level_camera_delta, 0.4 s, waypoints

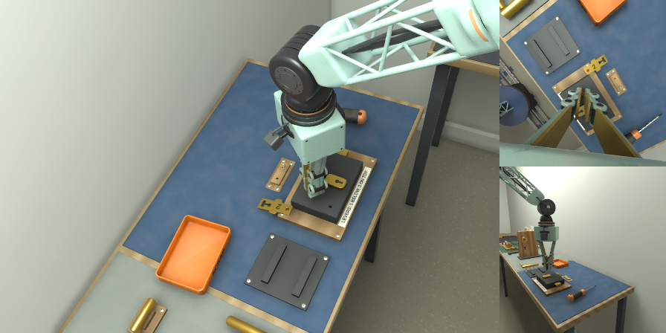R 14 901 573, 1 100 -1, -36 1 93, 8. Camera 990, -11 82 57, 99 13 0

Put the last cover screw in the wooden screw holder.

R450507546501554500492
